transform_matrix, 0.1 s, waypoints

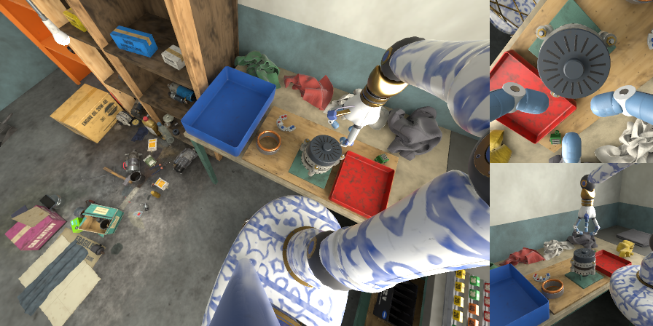R 423 65 272, 0 0 -100, 97 24 0, 40, tips 0 -30 133, 23 14 132, -23 14 132. Base. Camera -8 179 771, 35 19 -92, 48 -88 0
matrix: -0.238 0.971 -0.004 0.423 0.971 0.238 0.001 0.065 0.002 -0.004 -1.000 0.272; gripper: 0.040; thumb: 0.000 -0.030 0.133; index: 0.023 0.014 0.132; middle: -0.023 0.014 0.132
base: 0.000 0.000 0.000

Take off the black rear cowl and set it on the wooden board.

matrix: -0.265 0.964 -0.007 0.422 0.964 0.265 0.002 0.069 0.003 -0.006 -1.000 0.259; gripper: 0.041; thumb: 0.000 -0.029 0.133; index: 0.025 0.015 0.133; middle: -0.025 0.015 0.133
